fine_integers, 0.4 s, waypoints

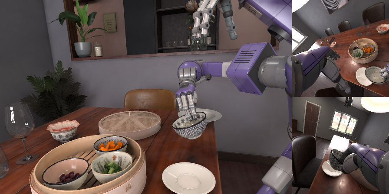R 439 -159 916, 13 47 -87, 78 49 38, 0, tips 15 41 124, 23 53 125, 7 53 125, -10 43 55. L 485 -22 1169, 0 0 -100, -100 0 0, 96, tips 15 12 123, 21 -106 124, 4 -106 125, -13 -107 122. Camera 828 317 1126, -40 -89 -22, -91 42 -5
43941,-15875,91552,-13355,-26257,-7536,0,1463,4054,12375,2280,5346,12478,660,5324,12493,-998,4278,5525,48471,-2183,116908,-22211,22205,2,9600,1504,1200,12308,2111,-10565,12424,396,-10618,12530,-1255,-10692,12154

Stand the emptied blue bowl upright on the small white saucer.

48965,-10687,90136,-12585,-29509,-7232,0,1978,7796,10197,1896,3288,11418,458,3733,11600,-993,4197,5576,48490,-2162,116895,-22209,22210,5,9600,1504,1199,12308,2111,-10565,12424,396,-10618,12530,-1255,-10692,12154
